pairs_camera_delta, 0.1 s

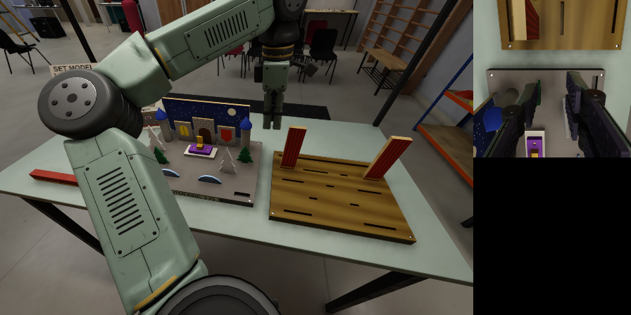R 95 -103 484, 7 74 67, -19 67 -72, 29. Base. Camera 467, 0 -73 -69

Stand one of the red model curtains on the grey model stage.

position x=+52 y=-13 z=+6 rotation rx=+0.5 ry=-1.0 rz=+1.1 | base forward=+0 left=+0 turn_left=+0.0
